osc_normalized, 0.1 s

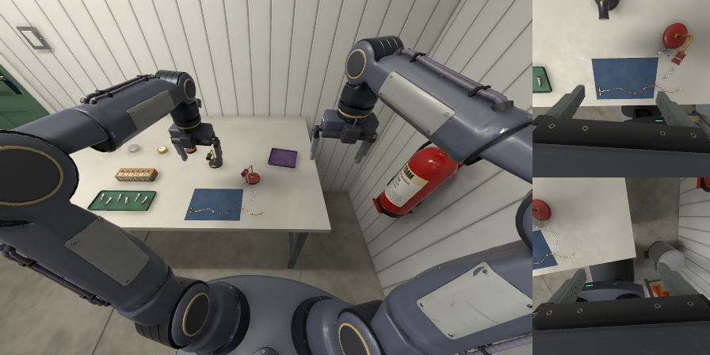R 425 -133 273, 0 0 -100, 0 -100 0, 110. L 448 269 199, 0 0 -100, 0 -100 0, 110. Camera 49 10 600, 65 8 -76, 12 -99 0

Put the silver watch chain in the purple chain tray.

[0.001, 0.001, 0.002, 0.000, 0.000, 0.001, -1.00, 0.000, 0.000, 0.000, 0.000, 0.000, 0.000, -0.93]
